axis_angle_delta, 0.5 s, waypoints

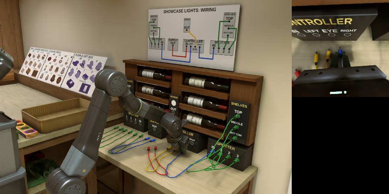R 673 -103 797, 53 5 -85, 9 -100 0, 12. Base. Camera -347 -797 1414, 70 66 -26, 69 -72 1

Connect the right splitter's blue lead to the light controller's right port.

position: 0.0 -0.1 2.2; rotation: -0.19 -0.97 0.12 0.1; gripper: 0.0
base: 0.0 0.0 0.0
